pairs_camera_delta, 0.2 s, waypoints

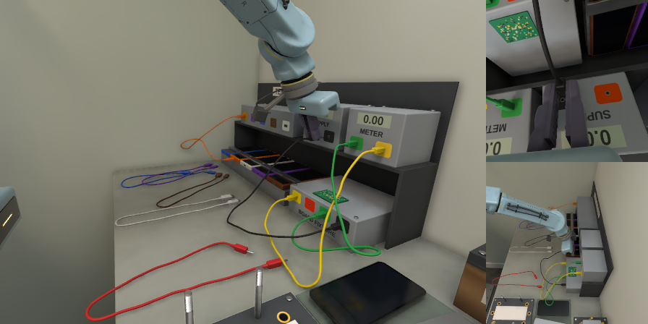R 144 -62 535, 35 83 44, -44 -26 86, 9. Base. Camera 275, 2 -96 -28

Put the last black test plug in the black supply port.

position x=+3 y=+0 z=-3 grip=-9 | base forward=+0 left=+0 turn_left=+0.0
